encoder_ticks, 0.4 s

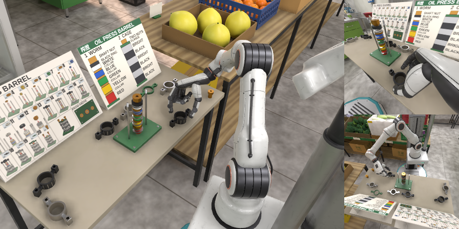R joints 65 33 95 19 94 -109, 413 -341 47, -7 58 -81, 99 11 -1, 45, tips 21 21 176, 21 112 178, 9 62 105, -14 57 94, -30 55 84. Torso joints 406. Base. Camera 73 635 959, 27 -69 -67, -91 -41 6
2791,2428,3126,2260,3118,812,45,21,21,176,21,112,178,9,62,105,-14,57,94,-30,55,84,406,0,0,2048

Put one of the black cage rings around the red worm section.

2788,2456,3124,2275,3098,795,45,21,21,176,21,113,178,9,62,105,-14,57,94,-30,56,84,406,0,0,2048
